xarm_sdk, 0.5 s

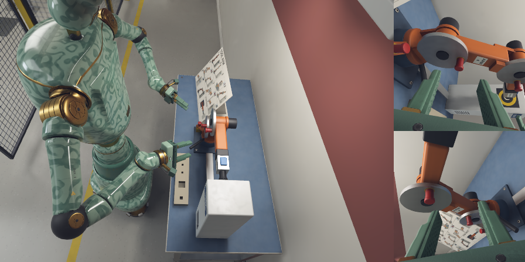R 430 -197 306, 81 51 -30, 0 -50 -86, 50. L 416 118 213, 81 -55 -22, -3 -41 91, 50. Base. Camera 388 -676 1147, 8 56 -82, 100 0 9
right.set_servo_cartesian([430.2, -197.1, 306.2, -109.1, -23.8, -49.7])
right.set_gripper_position(389)
left.set_servo_cartesian([415.5, 117.7, 212.8, 103.5, -20.6, 51.2])
left.set_gripper_position(390)
base.move(0.0, 0.0, 0.0)

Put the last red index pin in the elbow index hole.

finish()
